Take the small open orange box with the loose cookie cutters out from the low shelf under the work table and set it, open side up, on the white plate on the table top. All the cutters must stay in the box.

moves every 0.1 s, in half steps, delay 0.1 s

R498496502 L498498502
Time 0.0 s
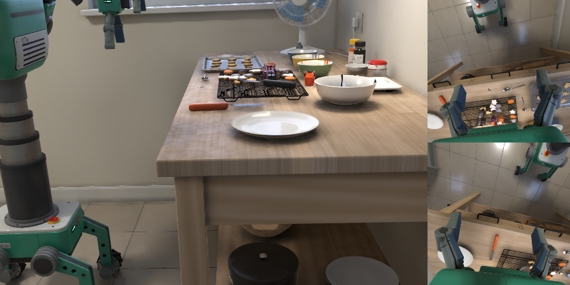C519 R437533549500600500501500600116e360474512 L438518661500600500501500600116e368447707

R498500502 L498500502
R498506502e504512500 L496508502e506514495
R496516502e504524500 L496518502e504526496
R496526502e502534502 L496528502e506536495
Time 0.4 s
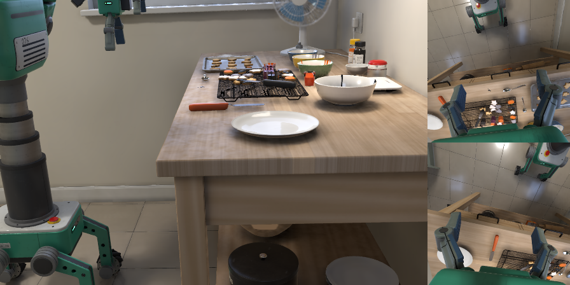C519 R437535549500600500501500600116e360475512 L438520661500600500501500600116e368448707

R498536502e504540502 L498536502e506542497
R498544502e504544500 L498544502e508546497
R498548502e504546500 L498548502e508546495
R498544502e504544500 L498544502e506546495
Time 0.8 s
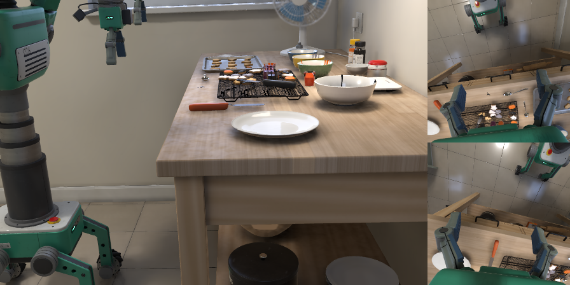C519 R437544549500600500501500600116e360483511 L438529661500600500501500600116e368456707

R498538502e504544500 L496538502e506544495
R498536502e504542500 L496536502e506544495
R496538502e502542500 L498538502e506544495
R496536502e502542500 L498538502e506544495
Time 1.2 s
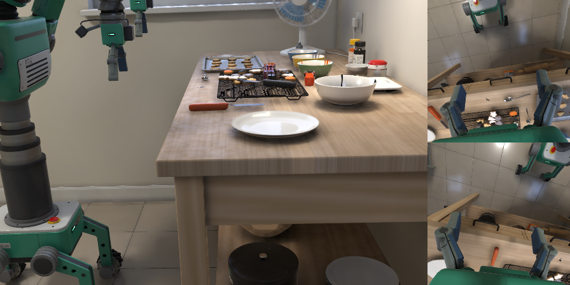C519 R437554549500600500501500600116e361492511 L438538661500600500501500600116e368465707

R498532502e502542500 L498536502e506544497
R498534502e504542502 L498536502e506544497
R498536502e504542502 L498536502e506544495
R498538502e504542500 L498538502e506544495
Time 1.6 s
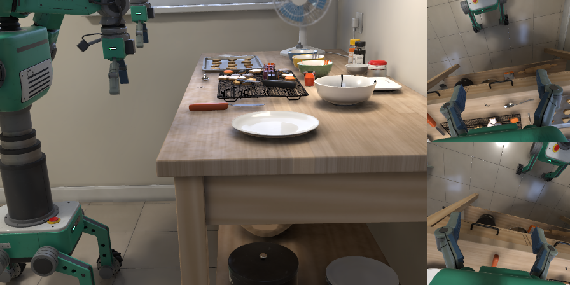C519 R437561549500600500501500600116e360501511 L438546661500600500501500600116e368474707

R498536502e504542500 L496536502e504544496
R498538502e502544500 L496538502e504544498
R498538502e502544500 L498538502e506546497
R498536502e502544500 L498538502e506546497
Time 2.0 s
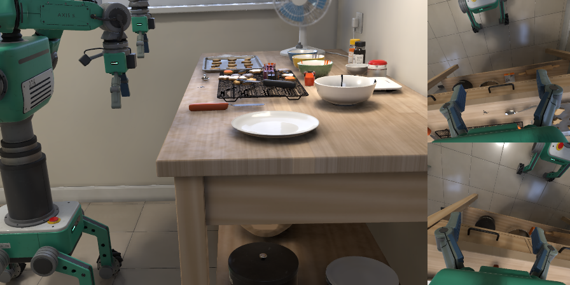C519 R437571549500600500501500600116e361510511 L438556661500600500501500600116e368482707

R498538502e502544500 L498540502e506546495
R496538502e502544500 L498540502e504546496
R498538500e502544500 L498540502e506546495
R498538500e504544500 L498538502e506544497
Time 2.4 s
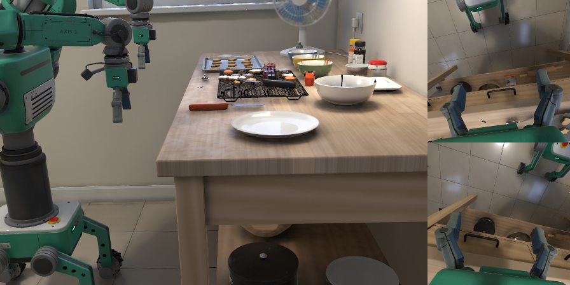C519 R436579549500600500501500600116e360519511 L438564661500600500501500600116e368492707

R498536502e504542500 L498536502e504544498
R498530502e502540502 L498532502e504544498
R498522502e502536502 L496524502e502542498
R498512502e502524502 L496514502e502528498
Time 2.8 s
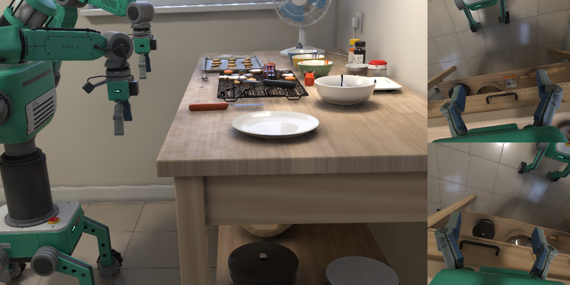C519 R437588549500600500501500600116e360528511 L438573661500600500501500600116e368501707

hold
hold
hold
hold
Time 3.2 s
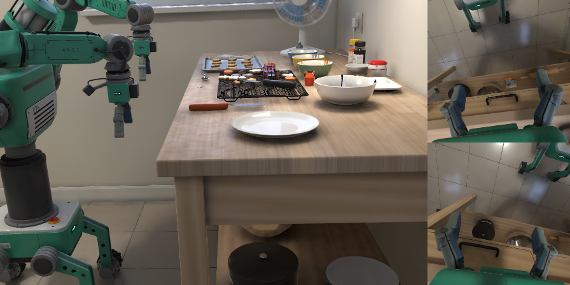C519 R437589549500600500501500600116e360531512 L438574661500600500501500600116e368504707

hold
hold
R499502506
R501508514504502498500
R506518528510504497500
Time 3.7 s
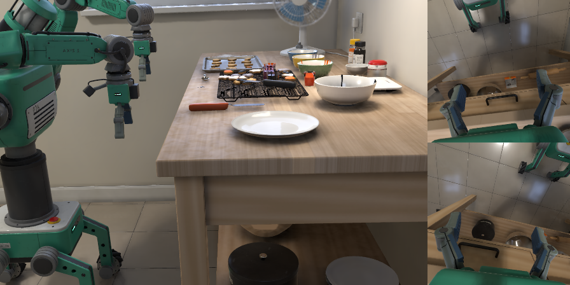C519 R437590550500600501501499600116e360531512 L438574661500600500501500600116e368504707

R510528541516506497500
R513538555520510498500
R514546565526514498500
R513550577530516497500
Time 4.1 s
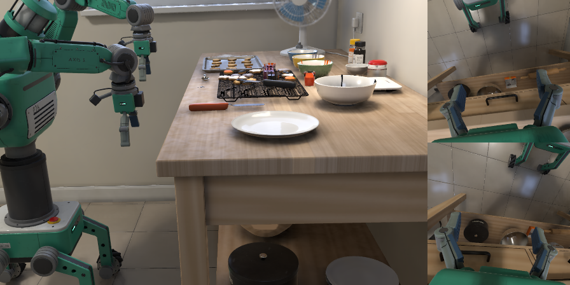C519 R440598559502599513507487599116e363533512 L438574661500600500501500600116e368504707

R512554587536520499500
R511554595540526500500
R509554602545532504500
R507552604547536506500
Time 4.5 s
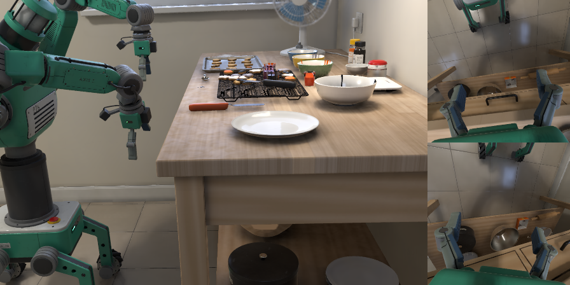C519 R442609575506594534521465591116e370538512 L438574661500600500501500600116e368504707

R505550602549540510500
R505546598552546515500
R504544592552552519500
R503542582550556522500e530562493
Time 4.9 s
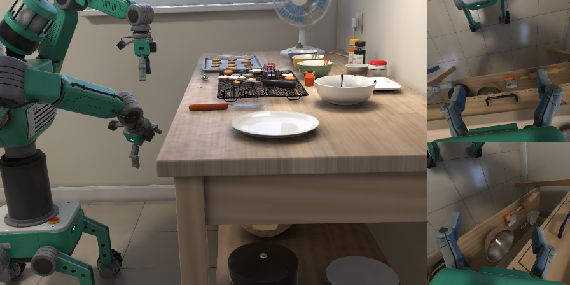C519 R444621600514575565553439559116e377546513 L438574661500600500501500600116e368504707

R504540568548558526500
R505540554547560530500
R505542538543562532500
R504544524541564532500
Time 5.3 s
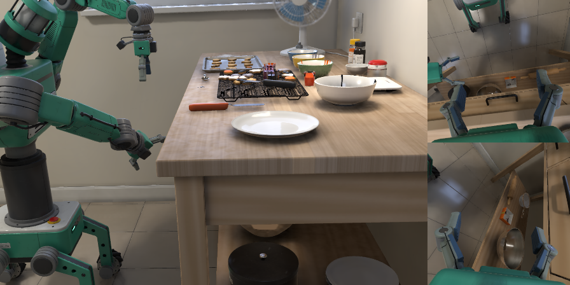C519 R445630612530557577578439515116e383557512 L438574661500600500501500600116e368504707

R501548512537564533500e516566495
R496552498533562533500e512560495
R491552491527558532500
R486554483523554530500
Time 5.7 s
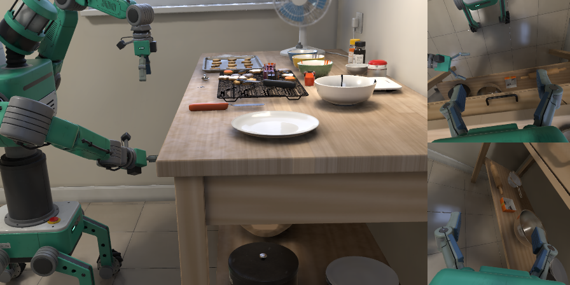C519 R446642614555546570584467456116e387570512 L438574661500600500501500600116e368503707

R484552477518550526500
R482548474514546523500
R480544474512542521500
R480538478510536517500
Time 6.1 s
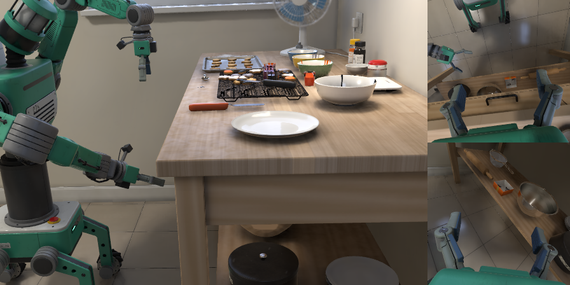C519 R442654609568550553566490425116e388580511 L438575661500600500501500600116e368503707

R480530480505528514500
R482522484503522512500
R487516489503516508500
R491508495500508504500
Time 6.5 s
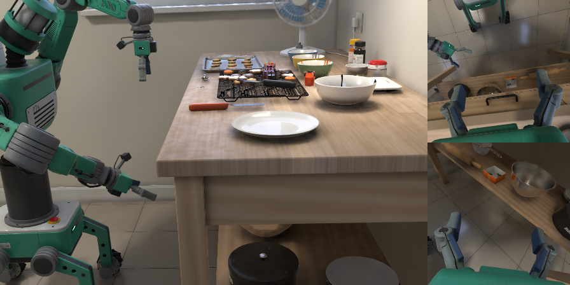C519 R439660605572555542551499414116e388586511 L438574661500600500501500600116e368503707

R496500498
hold
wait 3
R498494502
hold
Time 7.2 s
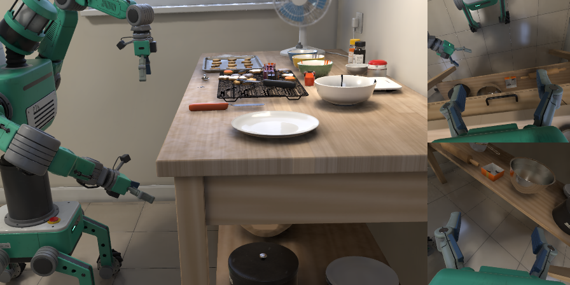C519 R438661604572556540548500412116e388587511 L438575661500600500501500600116e368503707

hold
hold
B502504505
B506515518
R500496504 L501498506 B512530534
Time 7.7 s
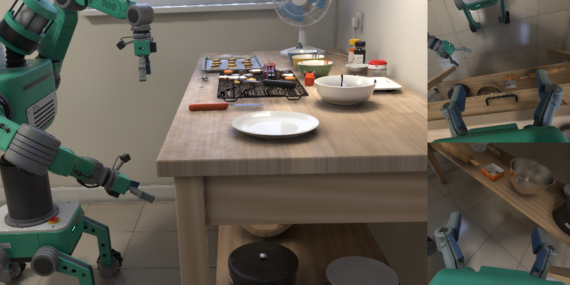C519 R438661605572556540548500412116e389587512 L438575661500600500501500600116e368503707

B516542548
B518549555
B518549555
B516541548
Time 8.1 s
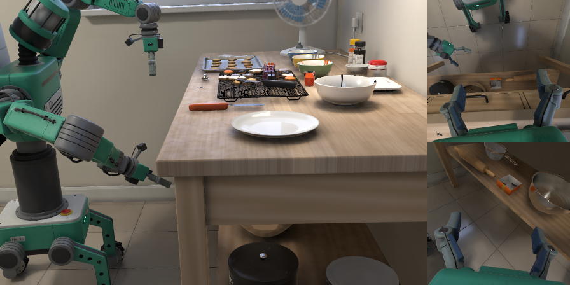C519 R449661638566556550560500420116e413587540 L442575694500600500487500599116e365503731

B511527535
B505511517
hold
hold
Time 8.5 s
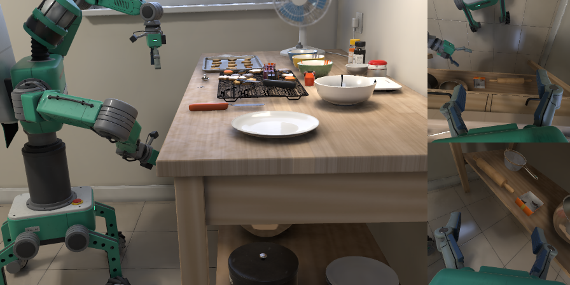C519 R454661666561557555567499426116e428587562 L441575721500600499477501597116e362504747

hold
hold
hold
hold
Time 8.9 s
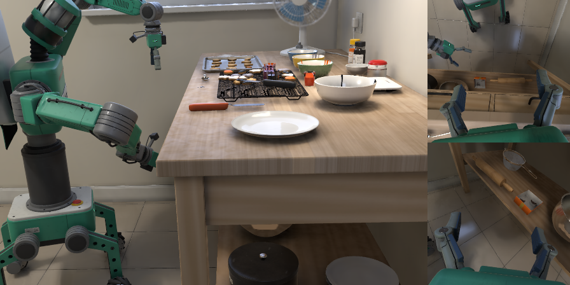C519 R455661663561556556568501426116e428587561 L441575717500600500477499597116e362504746

hold
hold
hold
R512512500500504500460
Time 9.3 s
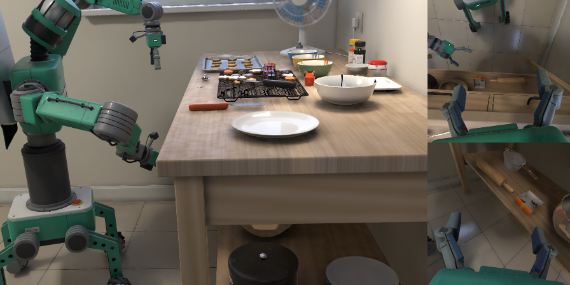C519 R454661664561556556568500426116e428587562 L441574719500600500477500597116e362504746

R526528500500510500460
R543538498500518500460
R557542497500524500500
R565540496500530500460
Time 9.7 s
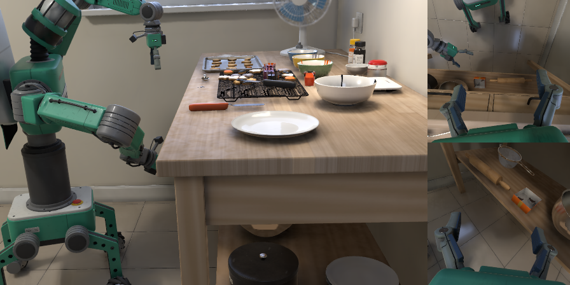C519 R460667664565556551562501421112e429591565 L441574718500600500477500597116e362504746

R570534494498534498460
R574528495498536498460
R576522495500536500460
R576518495500538500477
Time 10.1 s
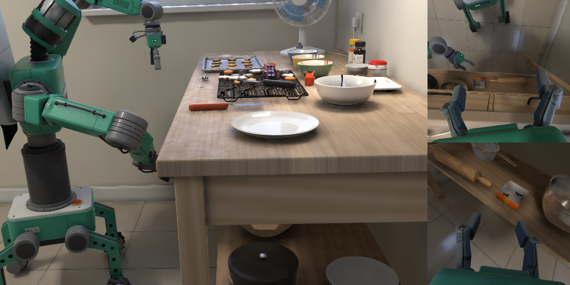C519 R476675662575556534541500409056e433597574 L441574718500600500477500597116e362504746

R578516496498538500500
R578514496500536500500
R578510494500534500500
R578508494500530500500
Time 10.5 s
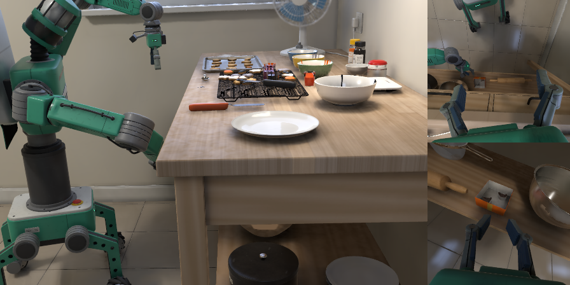C519 R493680661582556513515500401033e437601585 L441575718500600500477500597116e362503746

R578506496498524498500
R569502496498516498500
R559500499500510500500
R545498499
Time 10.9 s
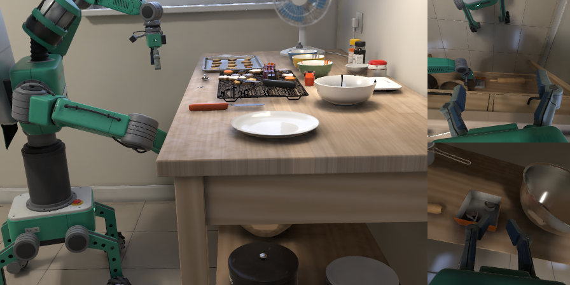C519 R509682660583556497497500400033e438605596 L441575718500600500477500597116e362503746

R529498498
R514498500
R506496501
R502496500
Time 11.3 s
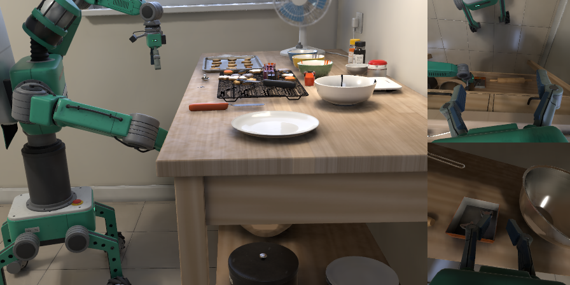C519 R517683659583556496495500400033e439605599 L441574718500600500477500597116e362503746

hold
hold
hold
R514516498
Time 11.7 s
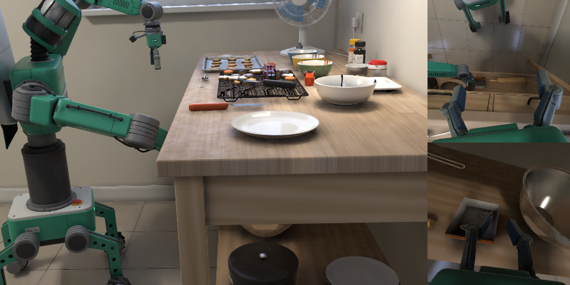C519 R517683659583556496495500400033e439605599 L441574718500600500477500597116e362503746

R529538496
R531552497
R525550498
R516540498
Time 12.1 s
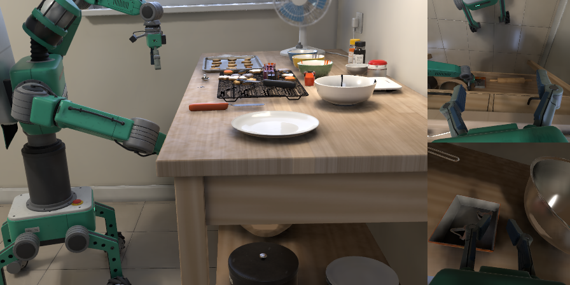C519 R522690659583556496495500400033e438611604 L441575718500600500477500597116e362503746

R508526499
R502510500
hold
R498496502
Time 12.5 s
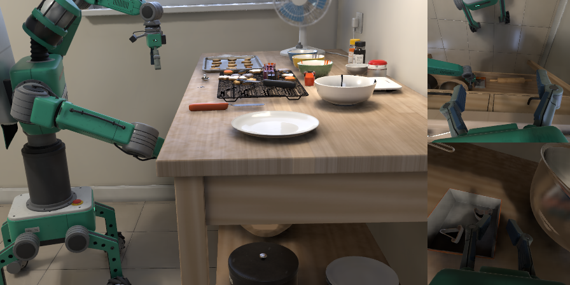C519 R525697658583556496495500400033e436616609 L441574718500600500477500597116e362503746

R498496502500498500467
hold
hold
hold
hold
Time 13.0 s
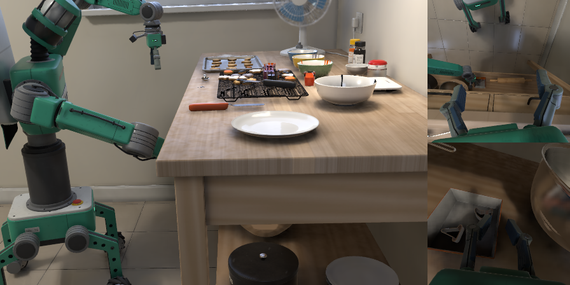C519 R525697658583556497496500400022e436616608 L441574718500600500477500597116e362503746

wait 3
R498496500
hold
hold
R498484500
R492468501
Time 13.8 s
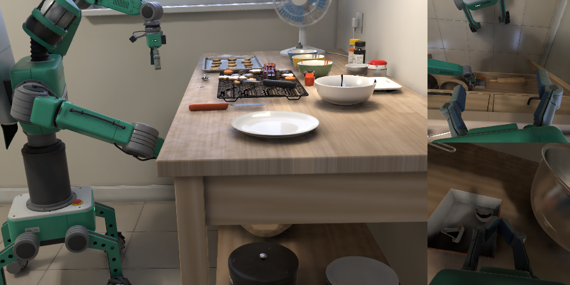C519 R525697658583556497496500400003e436616608 L441574718500600500477500597116e362503746

R477438503
R459420502
R435428502
R414450505
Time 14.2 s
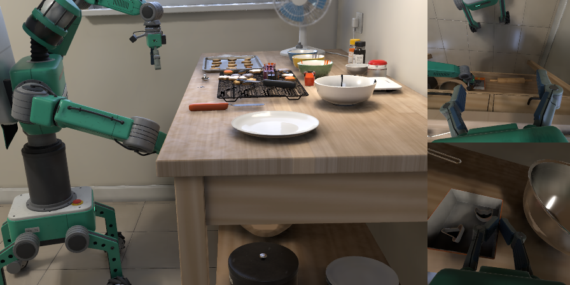C519 R522689659583556497496500400003e438608601 L441575718500600500477500597116e362503746

R402472505
R398486505
R396492504
R396494506
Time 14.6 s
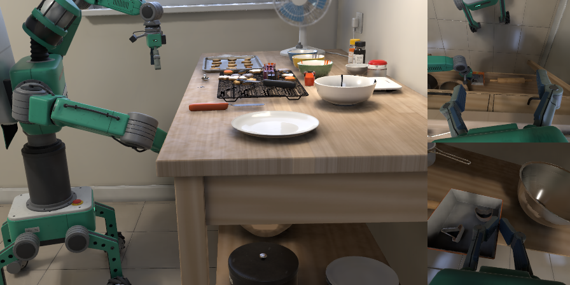C519 R500680660583556497496500400003e438603592 L441575718500600500477500597116e362503746

R396496506
R396496504
R396496504
R398496505
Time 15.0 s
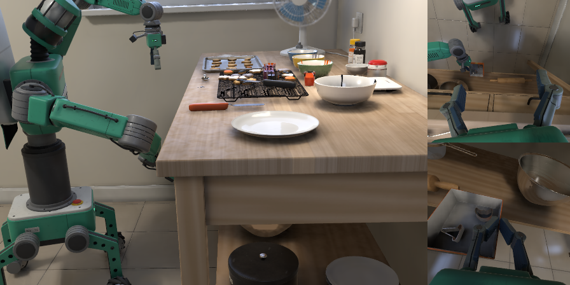C519 R478679661583556497496500400003e437605590 L441574718500600500477500597116e362504746

R406498506
R418498506
R437498505
R455498503
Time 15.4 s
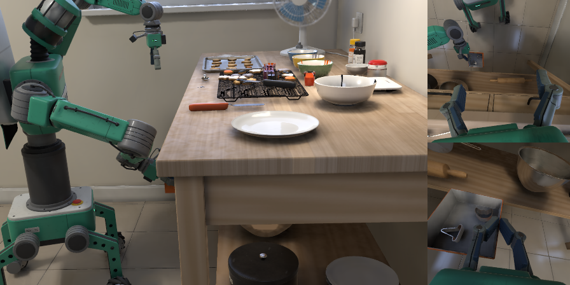C519 R458679661583556497496500400003e436609592 L441574718500600500477500597116e362504746

R475498502
hold
hold
hold
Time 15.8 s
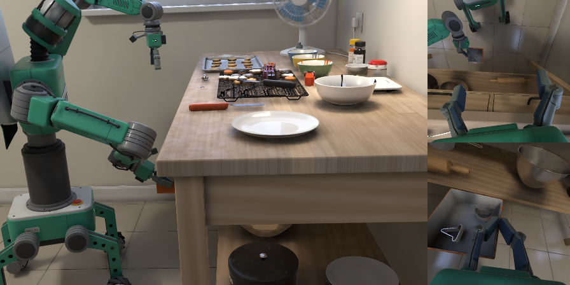C519 R452679662583556497496500400003e436611594 L441574718500600500477500597116e362504746

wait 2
B498496501
B494488502
B489478503
B485469504
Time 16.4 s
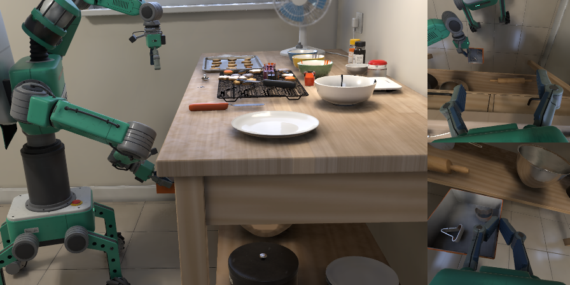C519 R452679661583556497496499400003e436611592 L440575718500600500477500597116e361504744

B481461504
B478454505
B475449506
B473445507
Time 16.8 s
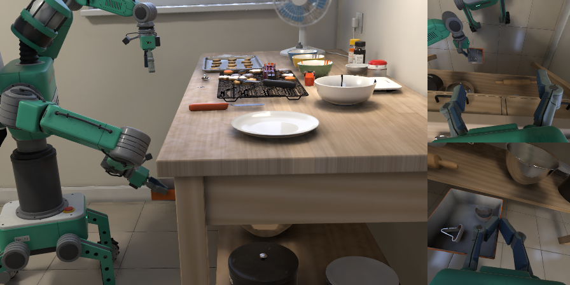C519 R448679644583556498497500400003e433611575 L436575701500600500476500597116e357504726

B471441508
B470439508
B470439507
B470439507
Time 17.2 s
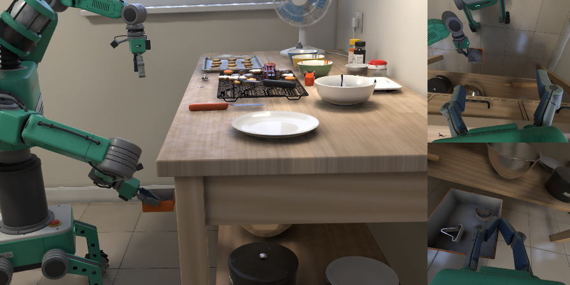C519 R443679619583556500500500400003e429611550 L429575676500600500473500596116e349504700

B471441507
B473445507
B475450506
B478456505
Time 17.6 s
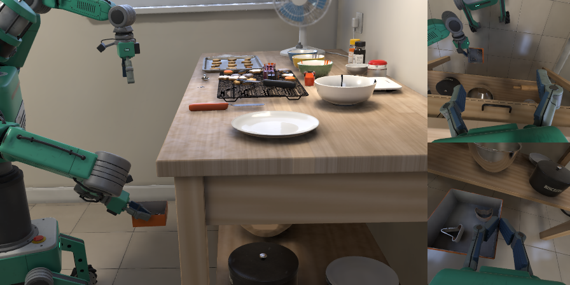C519 R438679594583556502502500400003e426611525 L423574649500600500471500596116e343504673

B482463504
B486471504
B490480503
B494489501
